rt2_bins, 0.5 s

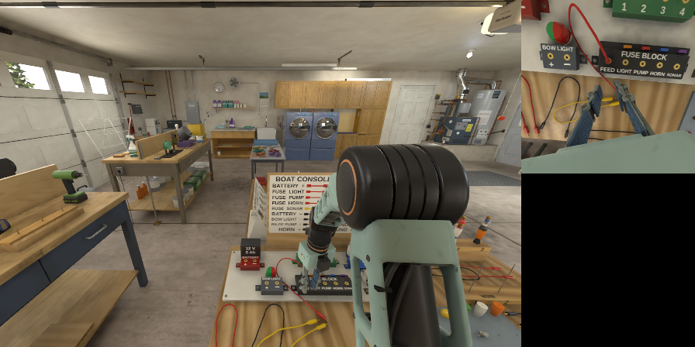R 489 -30 100, 7 3 -100, 34 -94 0, 30. Base. Camera 13 136 684, 94 1 -34, 1 -100 0

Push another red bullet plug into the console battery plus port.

0 120 125 123 104 188 163 200 128 128 128
